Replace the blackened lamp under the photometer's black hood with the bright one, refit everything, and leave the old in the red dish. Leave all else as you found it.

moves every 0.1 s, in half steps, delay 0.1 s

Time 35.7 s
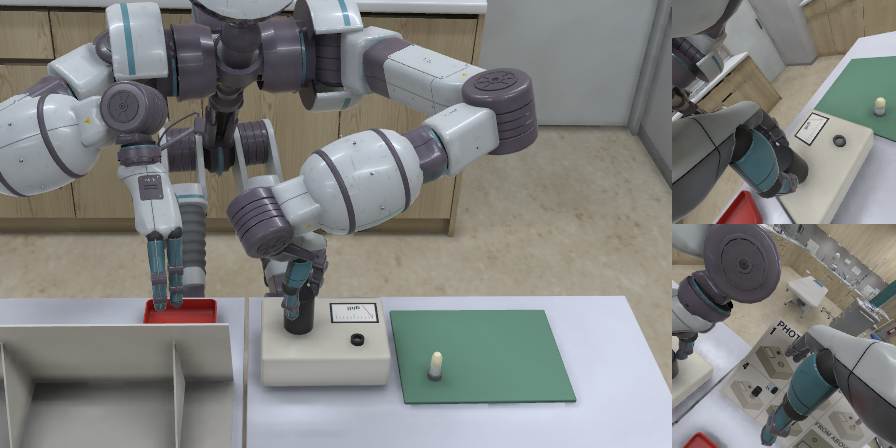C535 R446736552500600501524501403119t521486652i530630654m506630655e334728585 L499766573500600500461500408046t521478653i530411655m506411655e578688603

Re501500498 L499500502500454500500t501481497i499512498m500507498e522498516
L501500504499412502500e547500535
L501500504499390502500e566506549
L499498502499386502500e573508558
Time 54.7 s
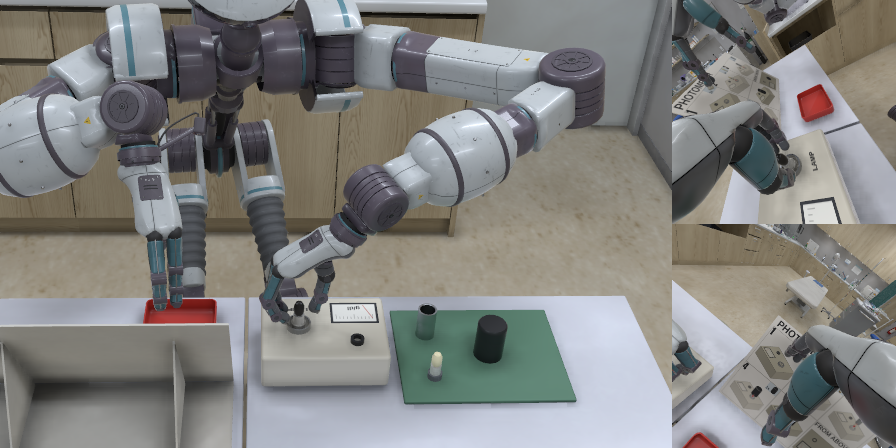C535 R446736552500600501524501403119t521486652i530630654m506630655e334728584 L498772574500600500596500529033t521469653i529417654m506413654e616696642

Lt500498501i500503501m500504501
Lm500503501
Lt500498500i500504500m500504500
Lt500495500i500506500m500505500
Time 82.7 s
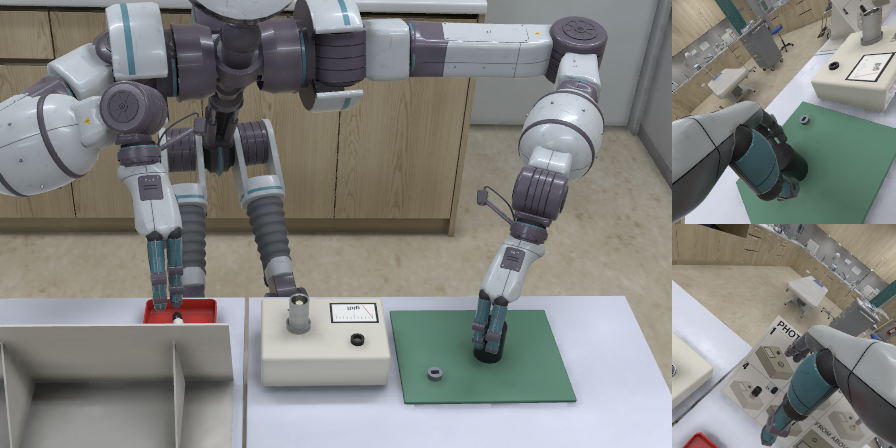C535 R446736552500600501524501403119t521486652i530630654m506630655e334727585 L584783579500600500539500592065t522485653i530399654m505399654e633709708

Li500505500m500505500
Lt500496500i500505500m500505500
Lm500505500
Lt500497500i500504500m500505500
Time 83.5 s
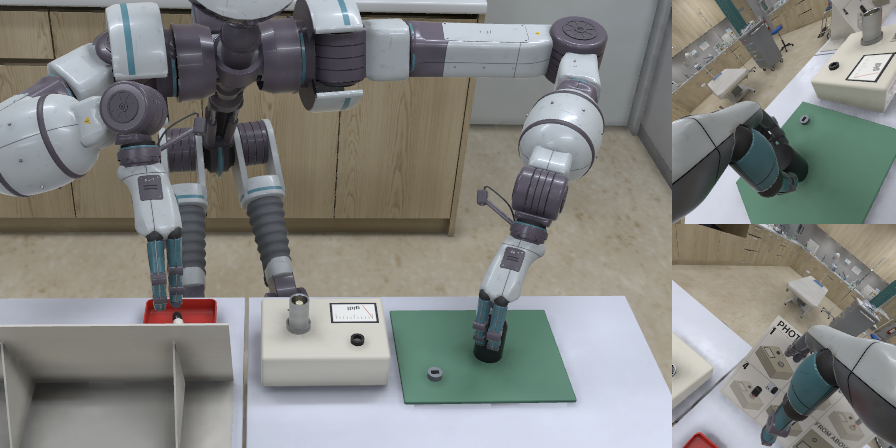C535 R446736552500600501524501403119t521486652i530630654m506630655e334727585 L584783579500600500539500592047t522477653i530408654m505410654e633709708

Lt500488498i499507499m501503499
L500498500t501482497i499511499m500506499
L500488500t501484497i499510498m500506498
L500474500t501483497i500512498m500508498
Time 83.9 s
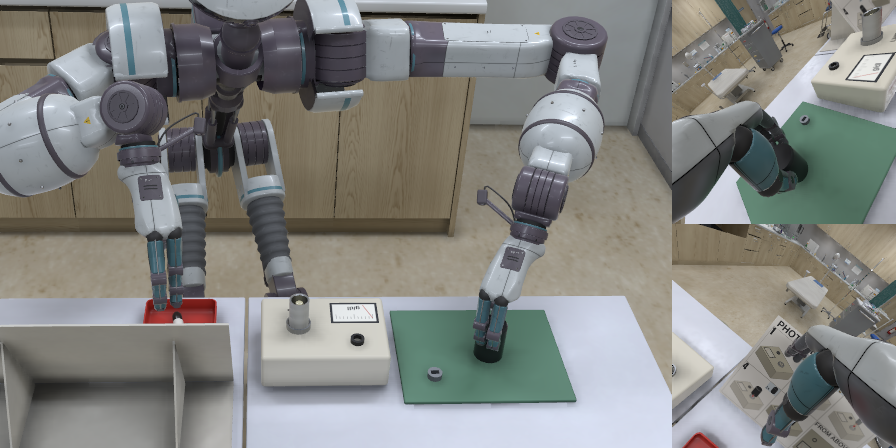C535 R446736552500600501524501403119t521486652i530630654m506630655e334727585 L584783579500600500539500592045t522475653i530409655m506410654e633709708

L500454500
L497436501
L494416500500490500500t501482497
L485406499500480500500
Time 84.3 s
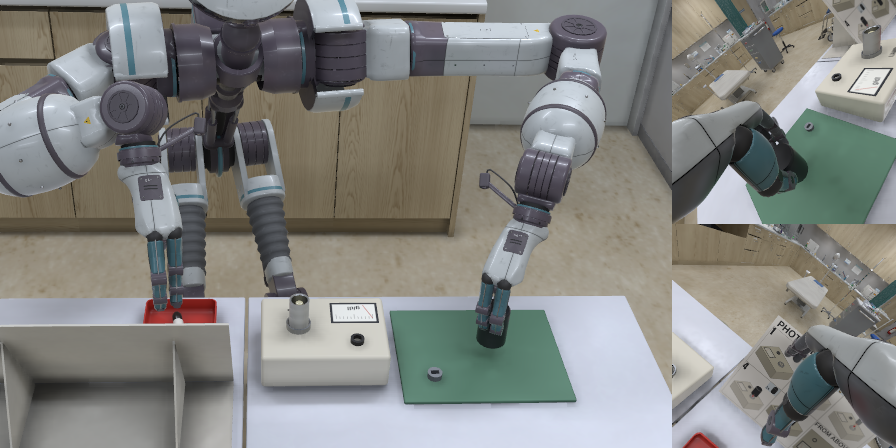C535 R446736552500600501524501403119t521486652i530630654m506630655e334727585 L584772579500600500538500592044t522475653i530410654m505411654e633709710

L465410497502472501500
L442426495503466499500
L426450494501462498500
L418474494500462500500
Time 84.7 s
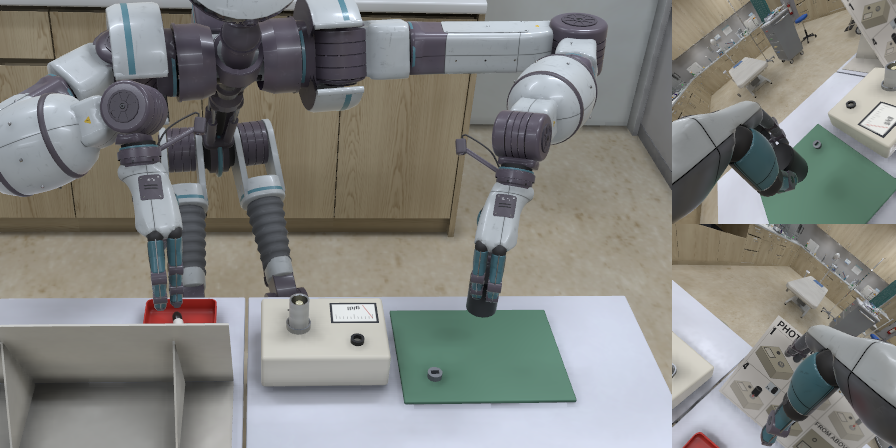C535 R446736552500600501524501403119t521486652i530630654m506630655e334727585 L574754578500600500513500599044t522475653i530410654m505411654e633704705

L418486494500464500500e497468434
L422490495500464500500e492460423
L424490494500464500500
L424490494502464501500
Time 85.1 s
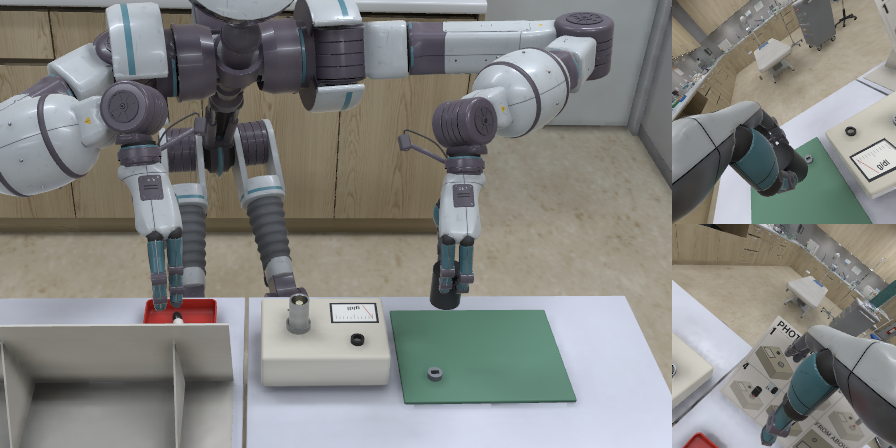C535 R446736552500600501524501403119t521486652i530630654m506630655e334728585 L559752577500600500490500599044t522475653i530410654m505411654e632699695

L424488494501464498500
L426490494501462498500
L426492494501462498500e464450387
L426490494503464499500e453446383
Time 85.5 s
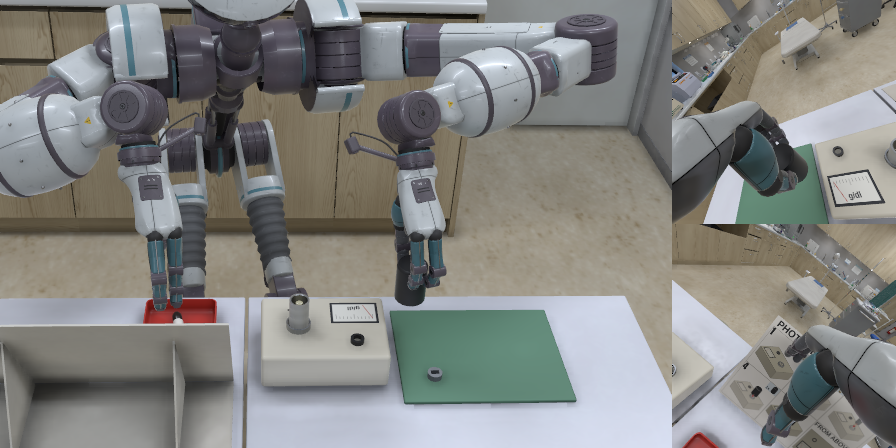C535 R446736552500600501524501403119t521486652i530630654m506630655e334728584 L544750576500600499463501593044t522475653i530410654m505411654e628692674

L424490494503464499500e446446383
L422490493503464499500e435452379
L420490494501462498500e425456378
L418488494501462498500e417452384
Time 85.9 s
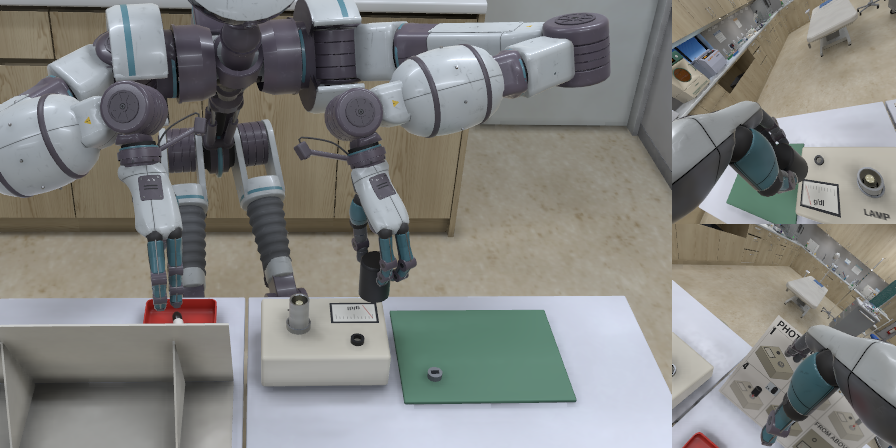C535 R446736552500600501524501403119t521486652i530630654m506630655e334728584 L528748575500600500440500580044t522475653i530410654m505411654e617681650

L414488492502464501500e405440394
L410488493502464501500e396450396
L406494492503466499500e395468397
L410504493503470499500e396482406
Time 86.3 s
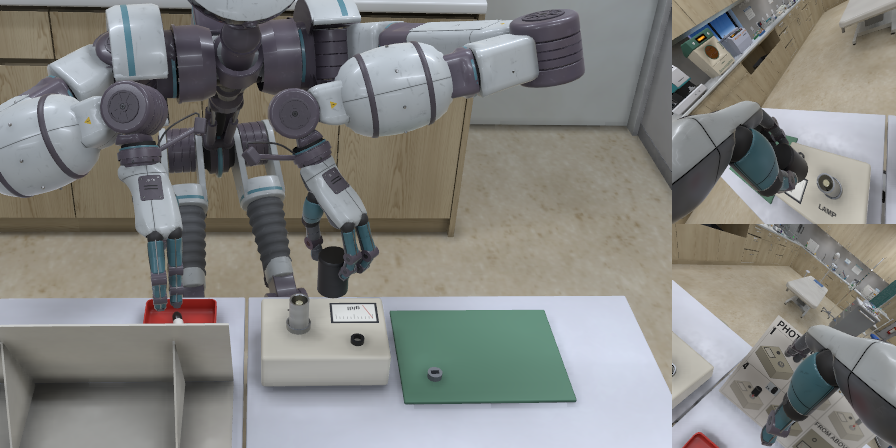C535 R446736552500600501524501403119t521486652i530630654m506630655e334728584 L509745574500600499421500561044t522475653i530410654m505411654e598671628

L437520494501478498500e427496434
L469528498500486500500e462510462
L492522499e486510485
hold
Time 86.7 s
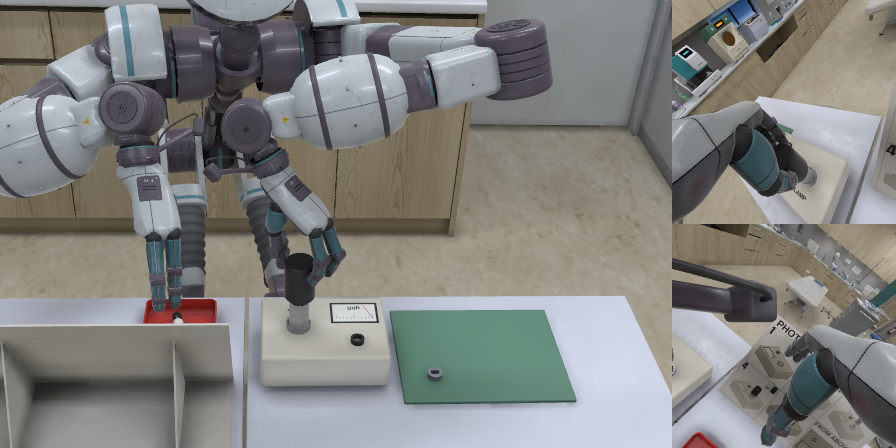C535 R445736552500600501524501403119t521486652i530630654m506630655e334728584 L498749573500600500413500549044t522475653i530410654m505411654e582670613

hold
hold
L499506502
L499516502497500501500
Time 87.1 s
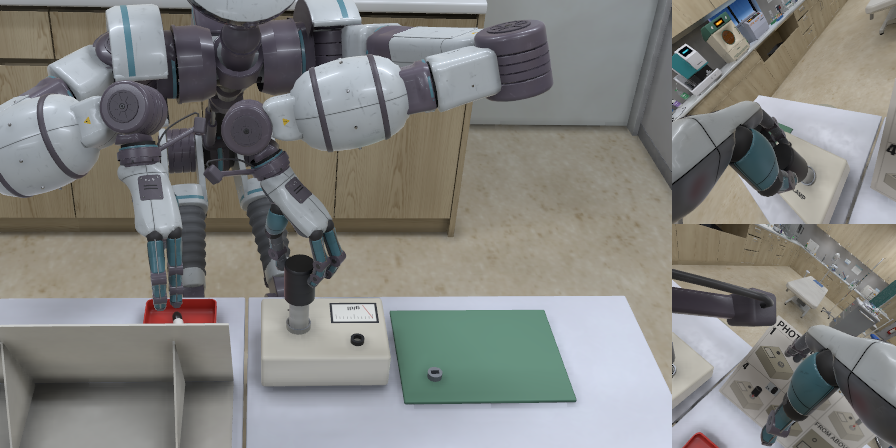C535 R446736552500600501524501403119t521486652i530630654m506630655e334728584 L498750573500600500413500550044t522475653i530410654m505411654e582670613

L500530500
L500540500
L500548500
L500548500
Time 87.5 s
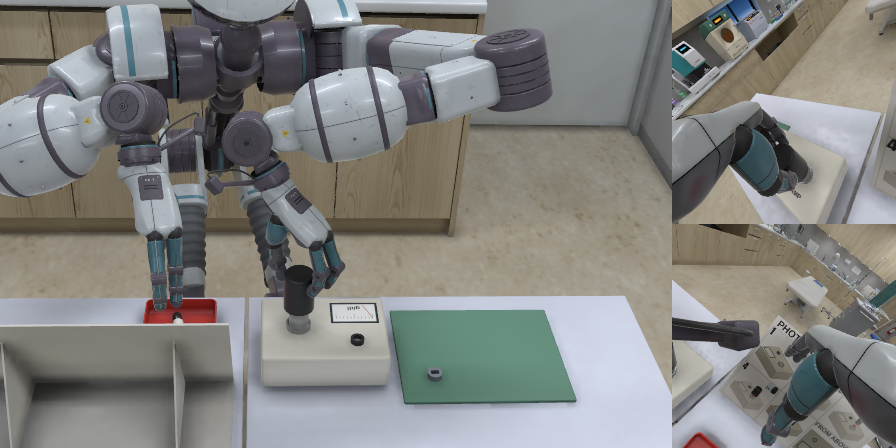C535 R446736552500600501524501403119t521486652i530630654m506630655e334728584 L498756573500600499413500550044t522475653i530410654m505411654e582673612

L500538500e497516491
L500526500
L500518500
L500518500
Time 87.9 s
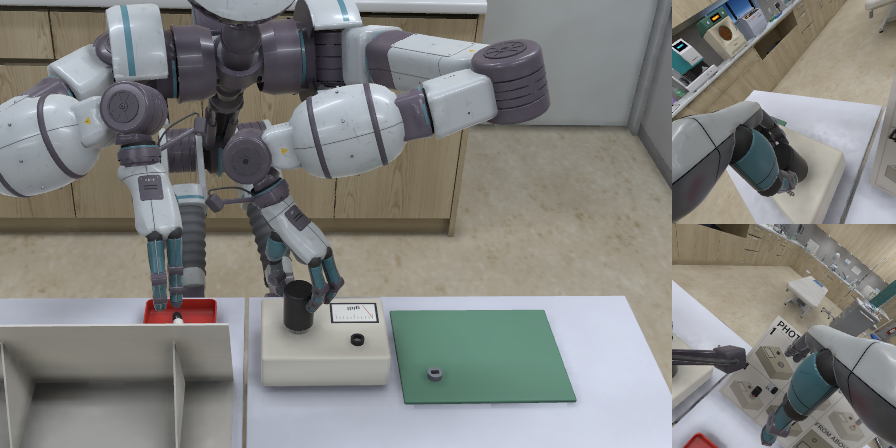C535 R446736552500600501524501403119t521486652i530630654m506630655e334728584 L498764573500600499413500550044t522475653i530410654m505411654e581678609

hold
L500504500
hold
hold
L499504502500546500500e533492528
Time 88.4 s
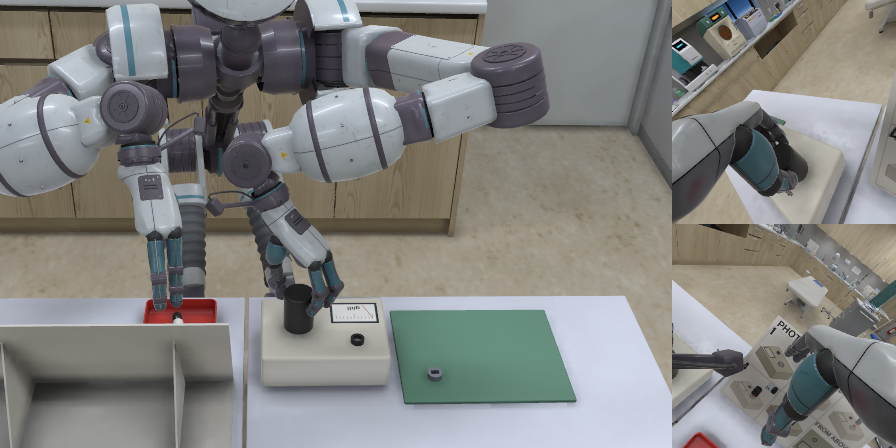C535 R446736552500600501524501403119t521486652i530630654m506630655e334728584 L498765573500600499413500550044t521475653i530410654m505410654e581679609

L499504504500592500500
L500504506500614500500t504482497e594504584
L500504506500614500500e604510598
L500504506499610502500e600522605
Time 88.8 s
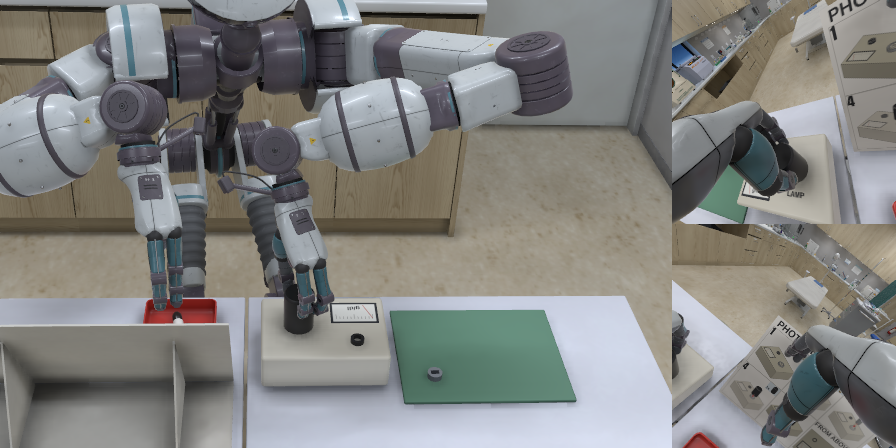C535 R446736552500600501525501403119t521486652i530630654m506630655e334728584 L498765573501600500467501594044t523474653i530409654m505410654e597678623

L500504506499604502500e590528602
L500504506499594504500t501483497e573522592
L500504506499584504500e549508573
L500504506501578503500e533488558
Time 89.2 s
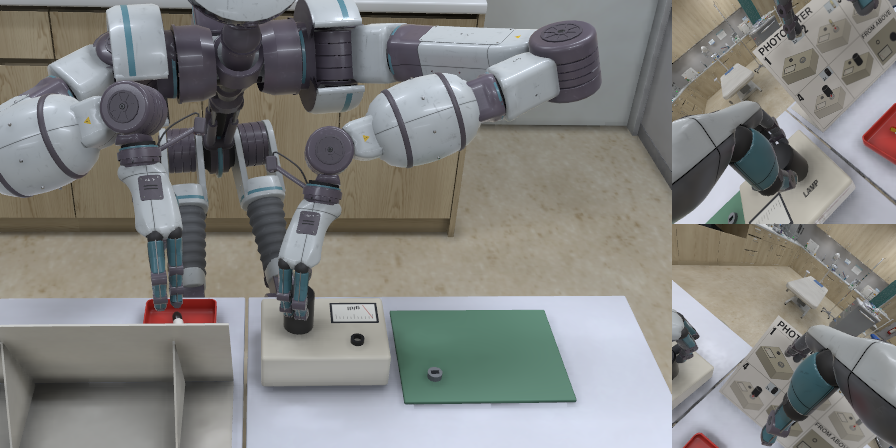C535 R446736552500600501525501403119t521486652i530630654m506630655e334728584 L498766574501600499527501596044t522474653i530409654m505410654e609681637

L501504504501570503500
L501504504501562503500
L501502504501558503500
L501502503501556503500e509522505
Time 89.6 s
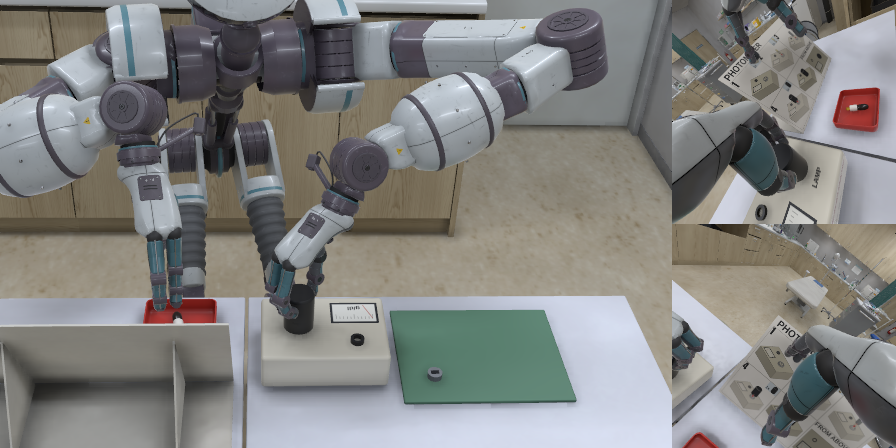C535 R446736552500600501524501403119t521486652i530630654m506630655e334728584 L498766574501600499569500572044t521474653i530409654m505409654e614679646

L501502503502556501500e516558497
L501502503500560500500e516586489
L503502503501562503500
L503502503502562501500
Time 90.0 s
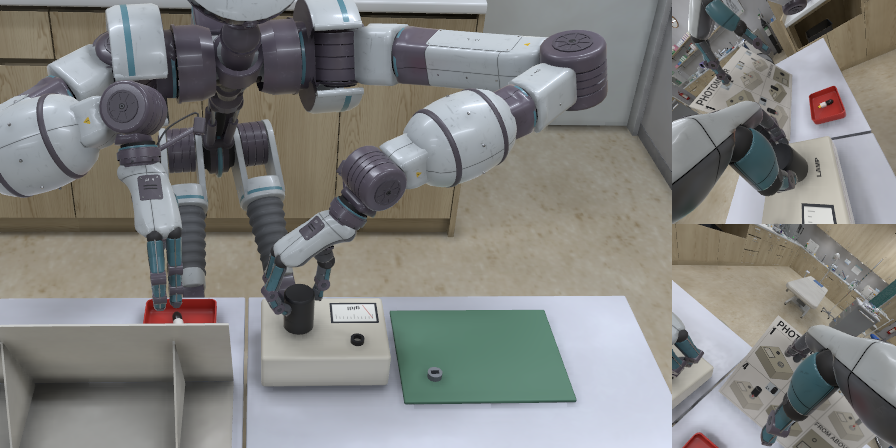C535 R446736552500600501524501403119t521486652i530630654m506630655e334728584 L499766574500600498593500538044t521474653i530409654m505410655e616688645

L503502503503570499500
L504502501501582498500
L504502501502590501500e460538432
L504502501503602499500
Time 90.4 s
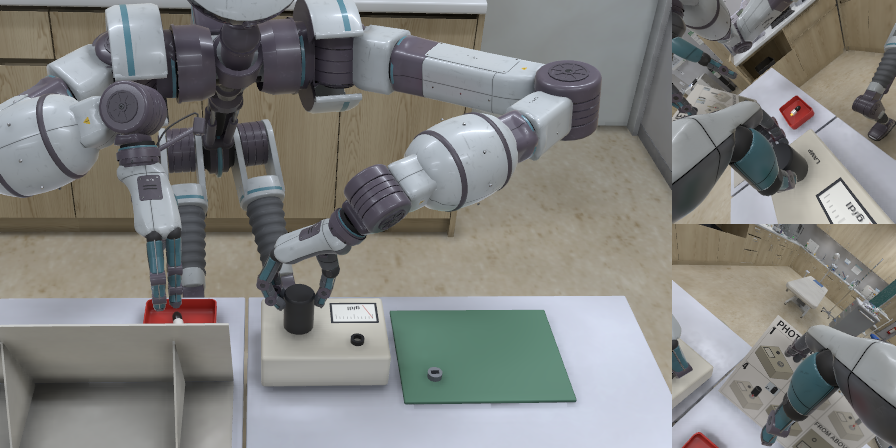C535 R446736552500600501524501403119t521486652i530630654m506630655e334728584 L499766574500600498599500486044t521474653i530409655m505409655e614700638

L504502499501610496500e430516407
L503502499501614496500e422508406
L503502499501614496500e418498411
L503502497501614496500e415480419
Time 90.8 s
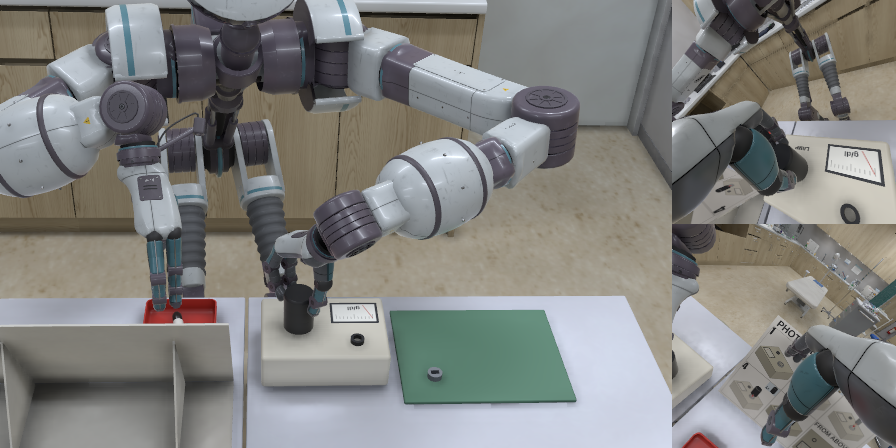C535 R446736552500600501524501403119t521486652i530630654m506630655e334728584 L499766574498600499560500420044t521474653i530410654m505410655e601704621

L501504496499616496500e417476428
L501504496499616496500e415450438
L499504496499614496500e413396452
L499504497497612495500e411366468
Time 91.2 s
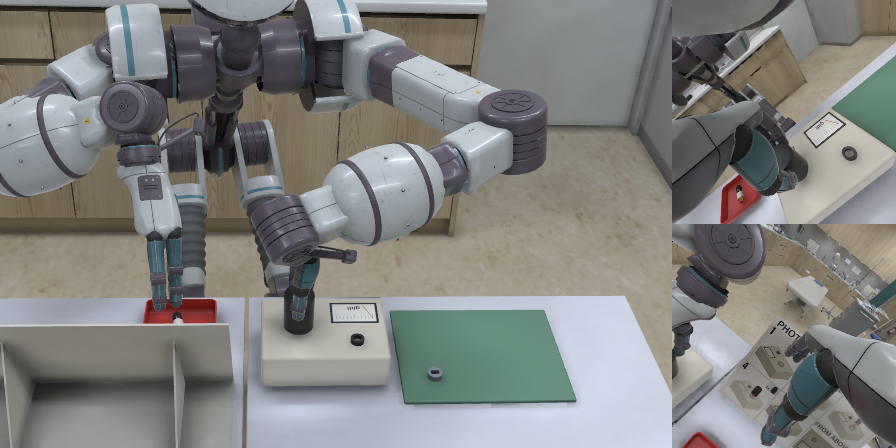C535 R446736552500600501524501403119t521486652i530630654m506630655e334728584 L499766573498600500481500402044t521474653i530410654m505410654e585699607

L501502498497600495500e435412480
L501502498499560496500
hold
hold
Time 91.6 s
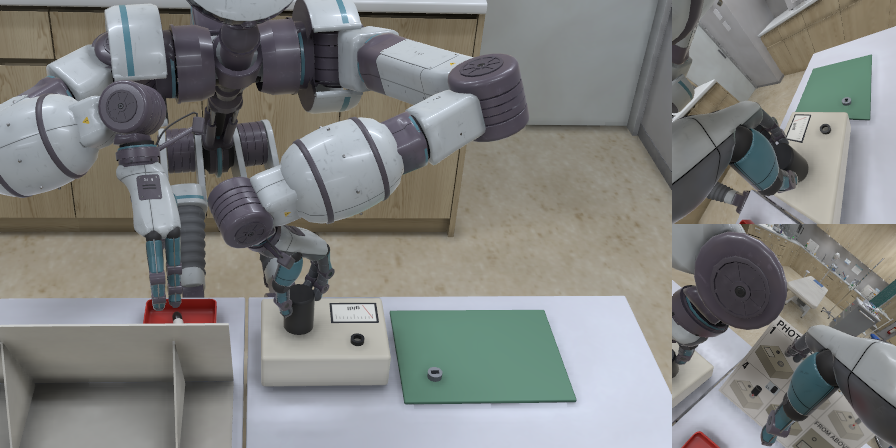C535 R445736552500600501524501403119t521486652i530630654m506630655e334728584 L499766573500600501431500428044t522475654i530410654m505411654e572682602

hold
L503504499t502488498i500507499m500504499
L503504499500496500500t500497500i500502500m500501500
L503504499500494500500t500501500i500499500m500499500
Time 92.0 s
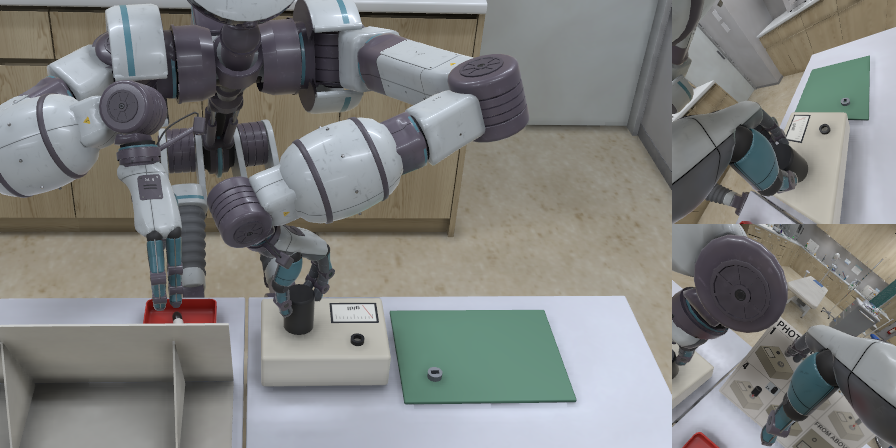C535 R446736552500600501524501403119t521486652i530630654m506630655e334728584 L499766573500600500431500428044t522475654i530410654m505411654e572682602

L503504499500492500500
L501504498500488500500t501500500i500499500m500499500e503494503
L500502500500484500500t501500500i500499500m500499500
L500500500500470500500t501503500i500496500m500496500
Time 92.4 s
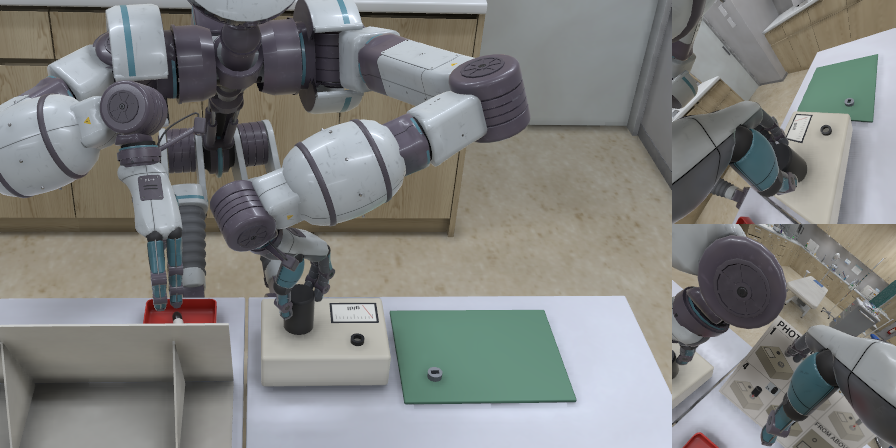C535 R446736552500600501525501403119t521486652i530630654m506630655e334728584 L499766573500600500436500423048t521477654i530409654m505409654e572682602

L502500501500450500500t501505500i500494500m500494500
L502498501500424500500m501495500e533506520
L501500503499404502500t500502500i500498500e547502530
L501498503499394502500
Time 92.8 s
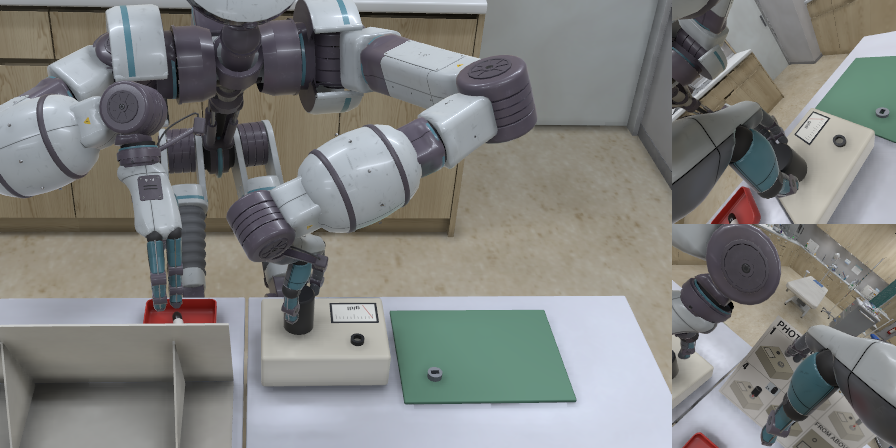C535 R446736552500600501525501403119t521486652i530630654m506630655e334728584 L499767573501600500473500404058t522482654i530403654m505403654e576683604

L501496504499392502500t500499500e569506551
L501500504501392503500e576504561
L499498502501390503500e578496570
L499496502499390504500e579494579
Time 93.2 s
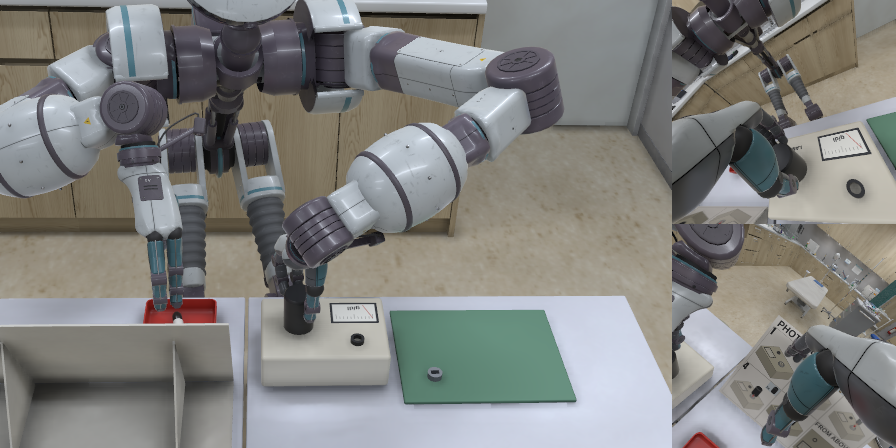C535 R446736552500600501525501403119t521486652i530630654m506630655e334728584 L499767574502600500548499412057t522481654i530403654m506403654e589683613

L499498504499392504500e576484587
L499498504499392504500e566474587
L497498501499394504500e550456584
L497496501499402504500
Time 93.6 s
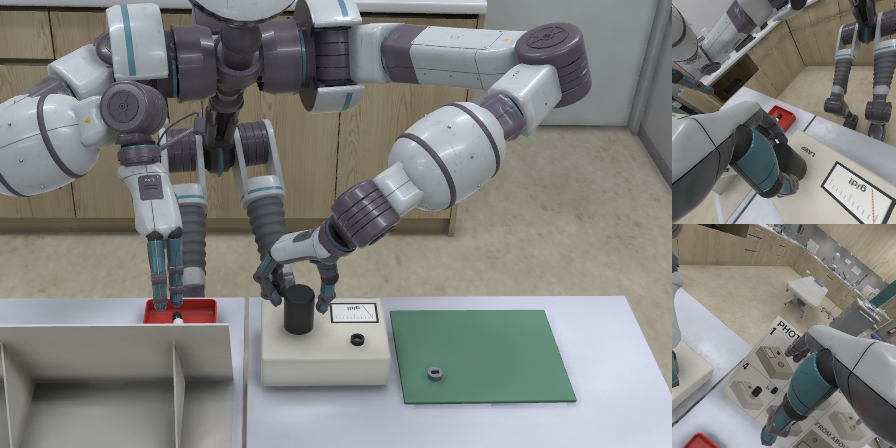C535 R446736552500600501525501403119t521486652i530630654m506630655e334728585 L499767574502600501596498471057t522481654i530403654m506403654e602679629

L497496501499410504500e510422565
L497496501497424503500
L496498501497446503500
L496498499497462501500
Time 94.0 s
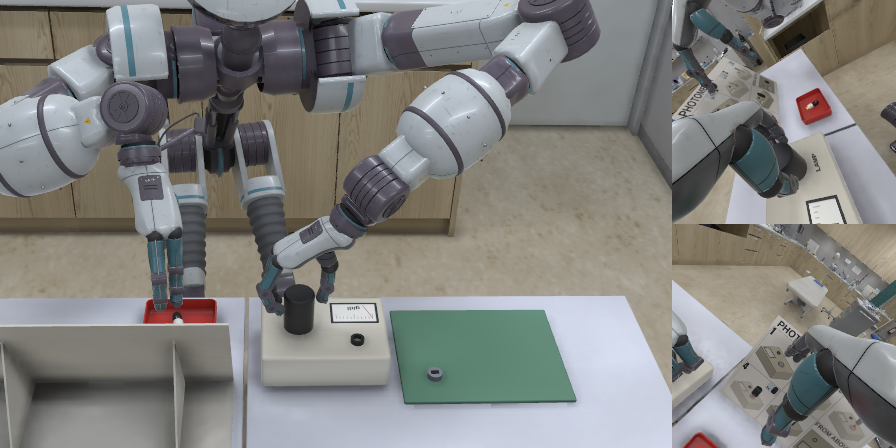C535 R446736552500600501524501403119t521486652i530630654m506630655e334728584 L499766574501600501595499530057t522481654i530403654m506403654e604663641

L501500498497468501500
L500498500498468499500e465440509
L499498502500468500500e485470508
L499500502500468500500e498490506
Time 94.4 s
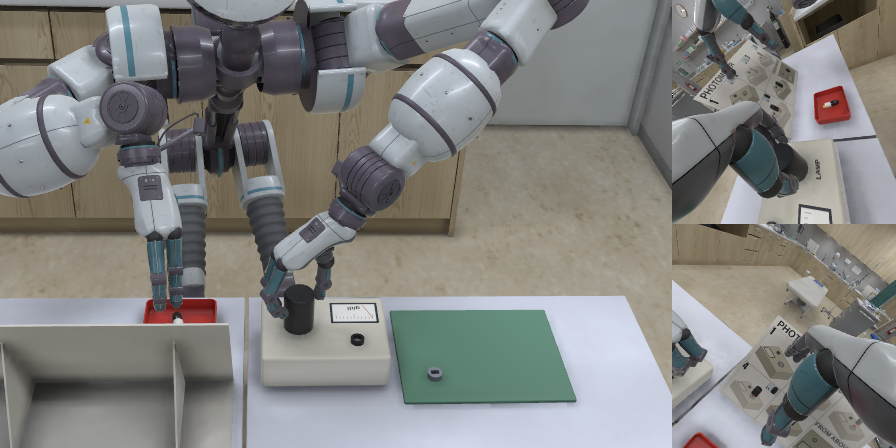C535 R446736552500600501524501403119t521486652i530630654m506630655e334728584 L498766574500600501585499552057t522481654i530403654m506403654e597650644

L500500500500468500500e503498505
L498500499500466500500e509512503
L498500499498466499500e524532504
L498500499498464499500e536554499
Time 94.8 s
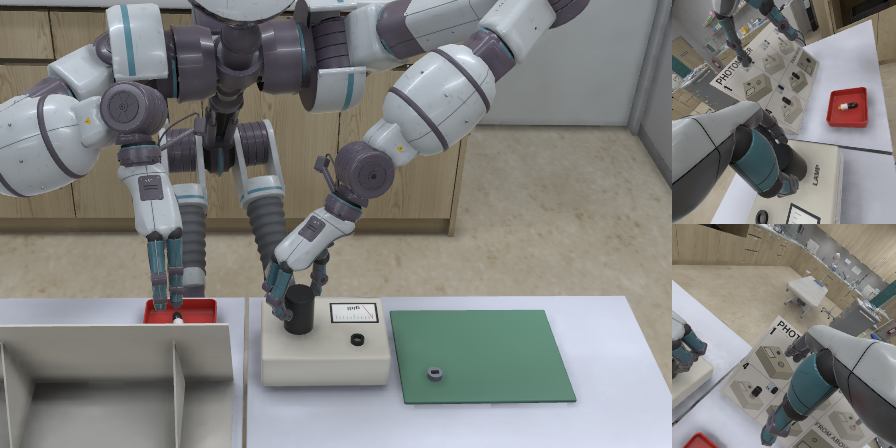C535 R446736552500600501524501403119t521486652i530630654m506630655e334728584 L498766574500600501571499571057t522481654i530403654m506403654e598649645

L501500498500464500500e537562496
L501500498500464500500e532564492
L500502500501450498500e530584479
L498500499499428497500e518592458
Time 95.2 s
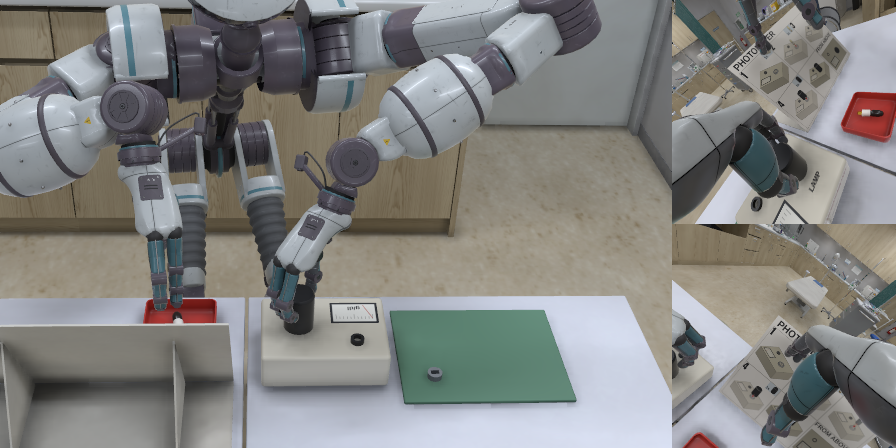C535 R446736552500600501525501403119t521486652i530630654m506630655e334728584 L498766574500600501549499587057t522481654i530403654m506403654e605661644

L501500498498412499500
L499500497498404499500e444506420
L497500497499400497500e415480406
L497500497501396496500e400476401
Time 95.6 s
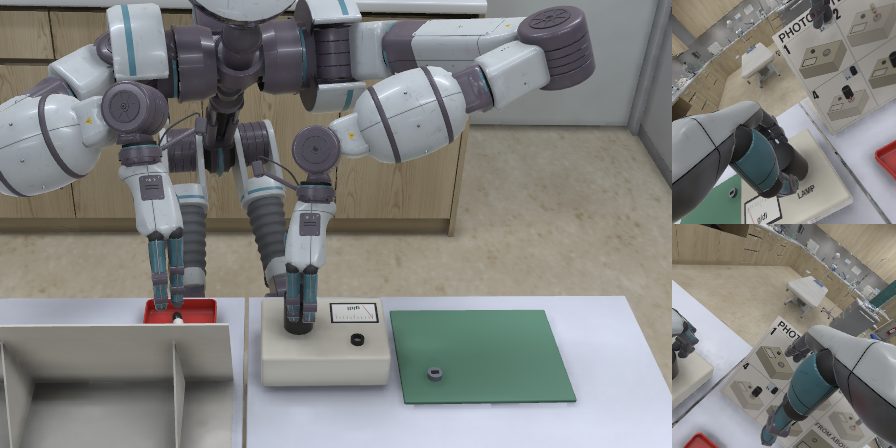C535 R446736552500600501524501403119t521486652i530630654m506630655e334728584 L498766573498600500487500599057t522481654i530403654m506403654e603673633

L501502498501394496500e395478406
L503502499502392494500
L500500500502406494500e410494430
L498500499504444495500
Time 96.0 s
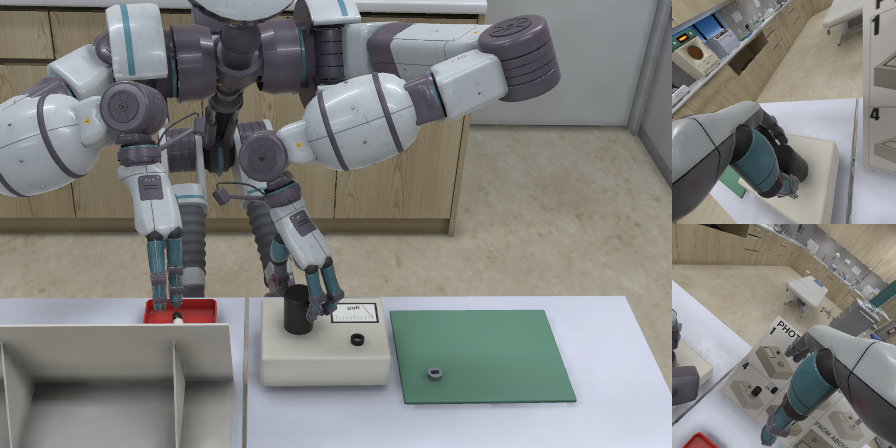C535 R446736552500600501524501403119t521486652i530630654m506630655e334728584 L498766572498600499418499557057t522481654i530403654m506403654e581670612

hold
hold
hold
hold
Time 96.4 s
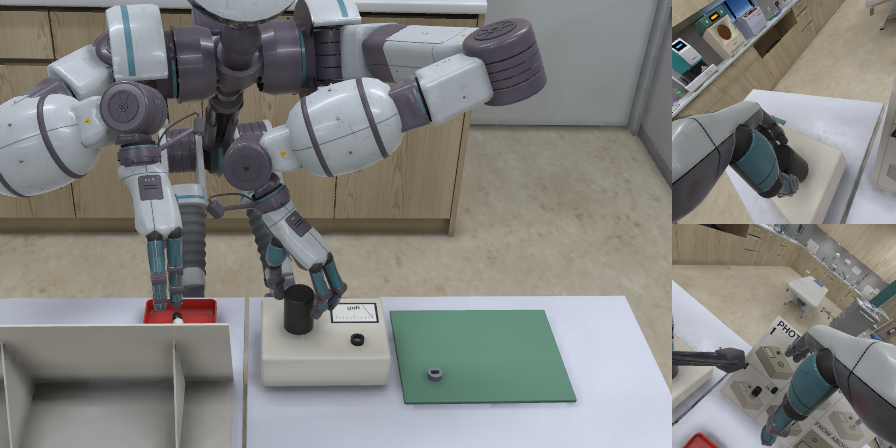C535 R446736552500600501524501403119t521486652i530630654m506630655e334728584 L498766572500600500413500550057t522481654i530403654m506403654e578669610

Lt500499500m500501500
Lt500495500i500504500m500504500
Li500505500m500505500
Lt499495499m500505500
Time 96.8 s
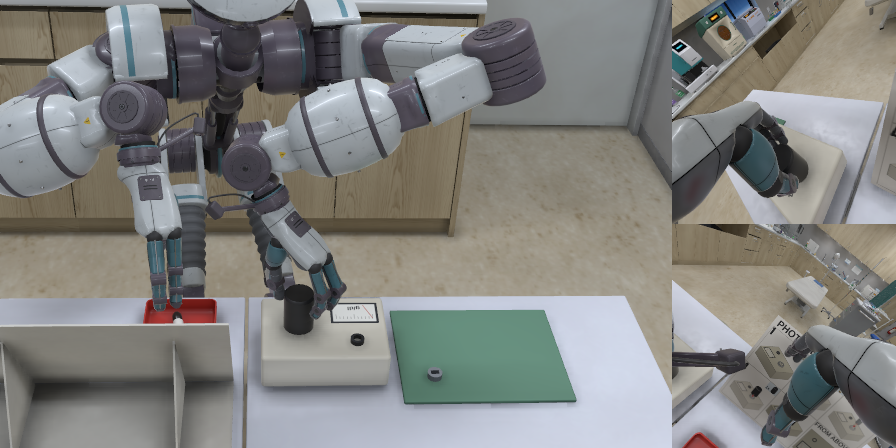C535 R446736552500600501524501403119t521486652i530630654m506630655e334728584 L498766572500600501413500550053t522479654i530405654m506405654e578669610

Lt499500499i500505500m500505500
Li500505500m500505500
Lm500505500
Lt500494500i500501500m500500499
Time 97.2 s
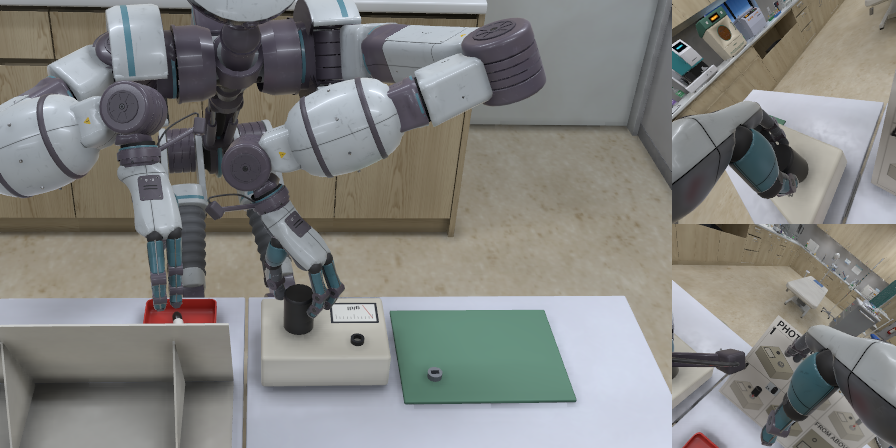C535 R446736552500600501524501403119t521486652i530630654m506630655e334728584 L498766572500600501413500550048t522479653i530410655m506411655e577669610

L499500502t501487499i499505499m500501499
Lt501480497i499509498m500503498
Lm500505499
L500500500500532500500t501481497i500512498m500507499
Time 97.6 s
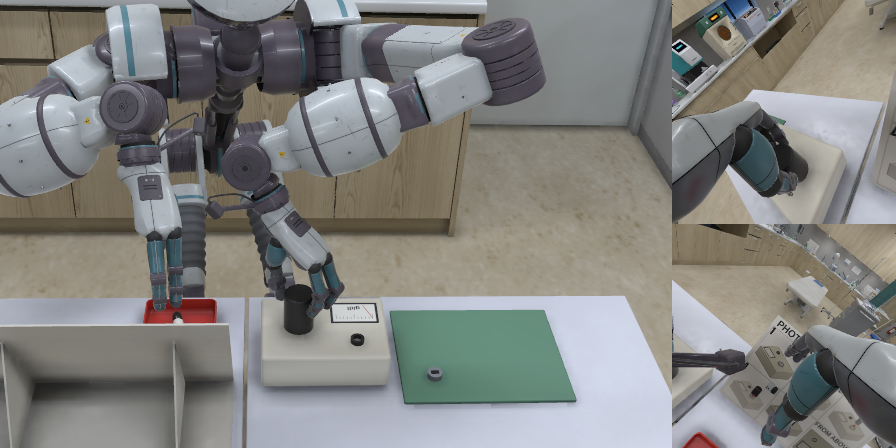C535 R446736552500600501524501403119t521486652i530630654m506630655e334728584 L498766573500600500413500550045t522476653i530410655m506410654e577669610

L499500502499578502500e559496549
L501502503499606502500t501482497
L501502504499614502500e605514590
L501502504499610502500
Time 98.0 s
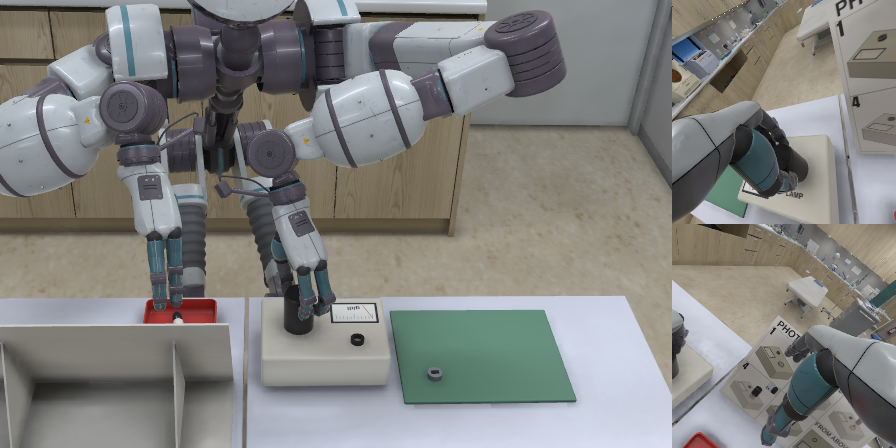C535 R446736552500600501525501403119t521486652i530630654m506630655e334728584 L498766573501600501453500588045t522476653i530411655m506411655e587669618

L501502504499606504500e595528599
L501502504501598504500
L501502504501586504500e559518575
L501502504501578504500e535496558
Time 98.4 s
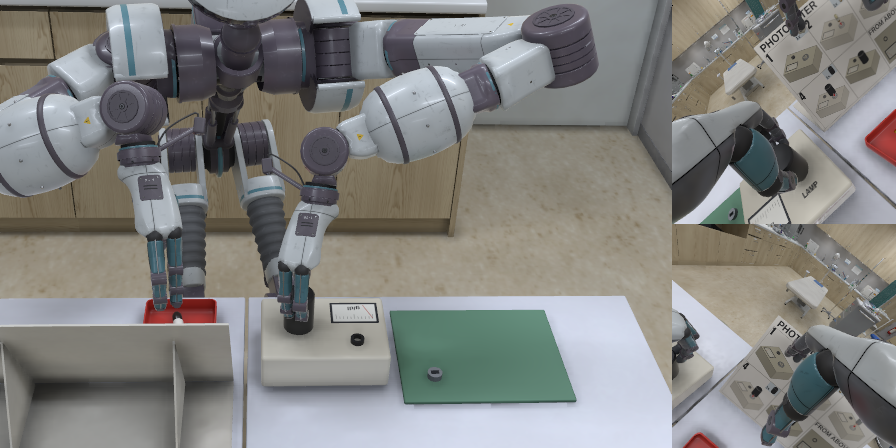C535 R446736552500600501524501403119t521486652i530630654m506630655e334728585 L498766573502600500531500595045t521476653i530410655m506410655e608674639

L501502504501570504500e519478544
L501500503501562503500
L501500503501554503500
L501500503501552503500e513524506
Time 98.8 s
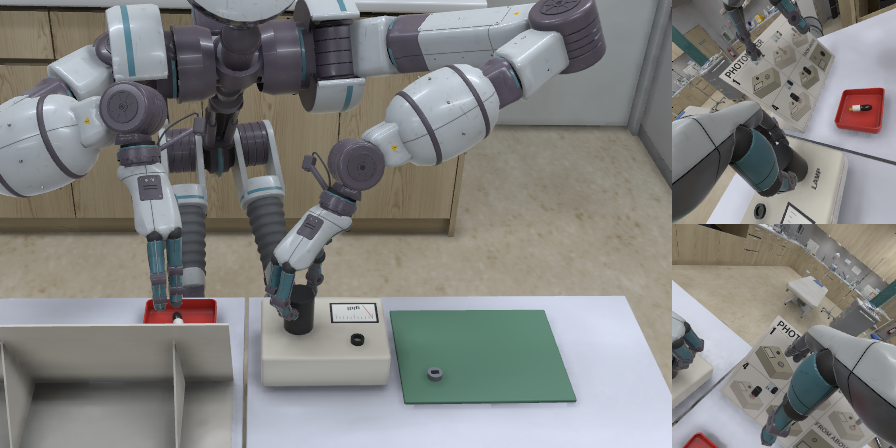C535 R446736552500600501524501403119t521486652i530630654m506630655e334728584 L498766574501600499566500575045t521475653i530410655m506410655e610670645

L502500501501552503500e522562499
L502500501502554501500e528592492
L502500501502558501500e525604487
L501500503502560501500e511596479
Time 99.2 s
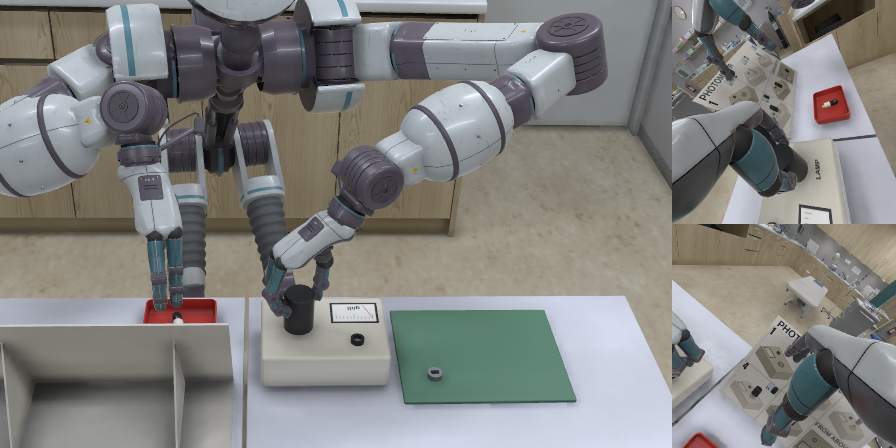C535 R446736552500600501524501403119t521486652i530630654m506630655e334728584 L498766574501600499592500539045t521475653i530410655m506410655e615686644

L502500501502562501500
L502500501500572500500
L504500501500582500500e472536446
L504500501501592498500
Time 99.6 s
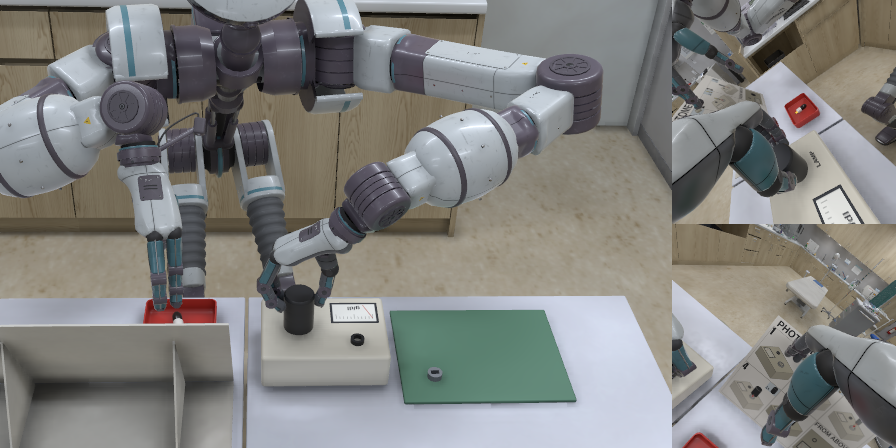C535 R446736552500600501524501403119t521486652i530630654m506630655e334728584 L499766574500600499600500497045t520475653i530410655m506410655e614697639

L503500499501604498500t504483497m501508498e440522415
L503502499501612498500
L503502499501614496500e421508408
L503500499501614496500e413484412
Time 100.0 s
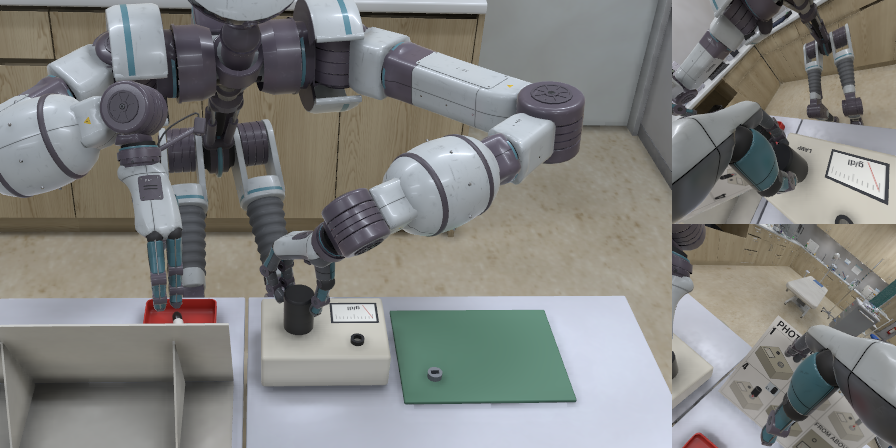C535 R446736552500600501524501403119t521486652i530630654m506630655e334728584 L499767574498600499570501429045t521476653i530411655m506410655e604703624

L503502499499614496500e416472423
L501502498499614496500e417472432
L501502498497614495500e417434445
Re497498501 L501502498497614495500e413390458
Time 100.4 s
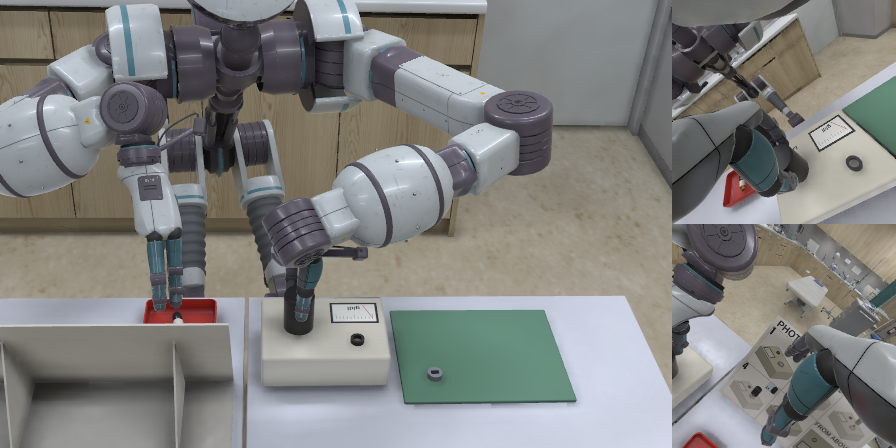C535 R446736552500600501524501403119t521486652i530630654m506630655e334728584 L499767574498600501496501400045t522476653i530411655m506411655e588700608

L501502498497614495500e415378471
L501502498497588495500e442420485
L501502498497546495500
L503502499
